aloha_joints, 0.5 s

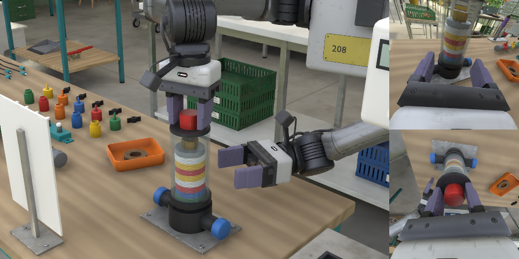R joints 98 28 -91 72 96 -95 -138, 638 -179 225, 0 0 -100, 4 -100 0, 45. L joints 90 7 -126 96 -32 -58 -46, 574 -123 108, 75 -66 0, -66 -75 0, 74. Torso joints 283. Base. Camera 1366 242 582, -79 -45 -41, -49 87 0
[1.566, 0.120, -2.200, 1.668, -0.553, -1.008, -0.802, 0.78, 1.711, 0.486, -1.593, 1.251, 1.671, -1.652, -2.415, 0.48, 0.283, 0.000, 0.000, 0.000]

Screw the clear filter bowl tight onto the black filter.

[1.566, 0.120, -2.200, 1.668, -0.553, -1.008, -0.802, 0.78, 1.710, 0.486, -1.591, 1.251, 1.670, -1.652, -2.391, 0.00, 0.283, 0.000, 0.000, 0.000]
